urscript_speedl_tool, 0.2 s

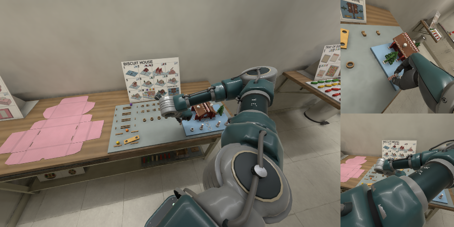R 63 525 409, 1 100 2, 76 -2 65, 0, tips 15 36 124, 16 59 125, 7 44 66, -10 42 58, -21 41 53. Base. Head -43 49. Camera 632, 0 75 66, 100 0 0

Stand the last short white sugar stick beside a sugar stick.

speedl(in_tool([-0.162, 0.107, 0.007, 0.00, 0.00, 0.00]), a=5)
rq_move(255)
set_thumb([0.000, 0.000, 0.000])
set_index([0.000, 0.000, 0.000])
set_middle([0.000, 0.000, 0.000])
set_ring([0.000, 0.000, 0.000])
set_little([0.000, 0.000, 0.000])
set_base([0.000, 0.000, 0.00])
set_head([0.00, 0.00])
